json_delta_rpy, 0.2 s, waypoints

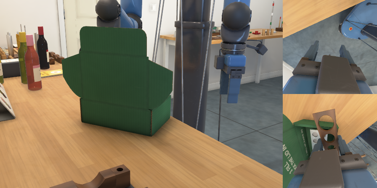R 421 -118 124, 0 0 -100, -95 -32 0, 51. L 386 270 110, 0 0 -100, -89 -45 0, 72. Base. Camera 1227 413 371, -85 -43 -30, -46 89 0

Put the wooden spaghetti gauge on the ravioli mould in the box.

{"right": {"position": {"x": 17.0, "y": 43.4, "z": 2.1}, "rotation": {"roll": 0.2, "pitch": -0.4, "yaw": -8.0}, "grip": 0.45}, "left": {"position": {"x": 0.0, "y": 0.2, "z": -0.1}}}
